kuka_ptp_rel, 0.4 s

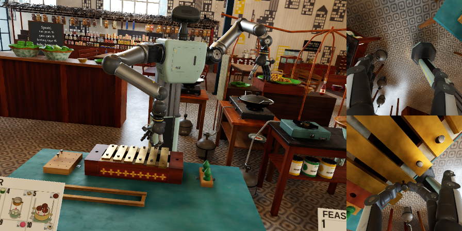R joints 80 55 -111 116 -68 -16 -51, 380 -277 927, -6 -2 -100, -94 -35 7, 11, tips 0 -15 144, 23 89 140, 0 14 147, -23 87 141. L joints 21 134 -11 127 -74 40 -150, 314 463 1305, 0 0 -100, 0 -100 0, 126, tips 0 76 145, 23 -74 147, 0 -74 147, -23 -74 147. Torso joints 892. Base. Camera 1542 -759 1517, -85 43 -31, 42 90 9

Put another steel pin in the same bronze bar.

R: PTP_REL {A1 0.10, A2 -0.06, A3 0.10, A4 -0.06, A5 -0.14, A6 0.16, A7 0.03}
R: GRIP(18.5)
R: SET_thumb({thumb_x 0.0, thumb_y -1.5, thumb_z 0.1})
R: SET_middle({middle_x 0.0, middle_y 2.1, middle_z 0.3})
L: PTP_REL {A1 -0.11, A2 -0.02, A3 0.05, A4 -0.03, A5 0.03, A6 -0.03, A7 0.04}
